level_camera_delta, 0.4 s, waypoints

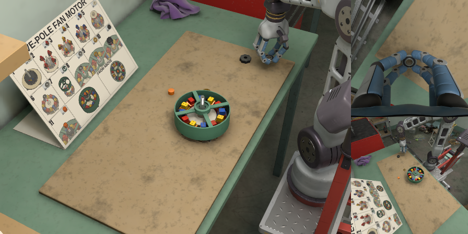R 296 944 1259, 0 100 0, -96 0 -27, 9, tips 19 -13 145, 18 12 146, -18 13 146, -18 -13 146. Base. Camera 1005, -1 70 72, 100 1 0

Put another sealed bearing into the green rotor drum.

R397441382500500500491t500508497i500486494m500488495r500515494 B500500500
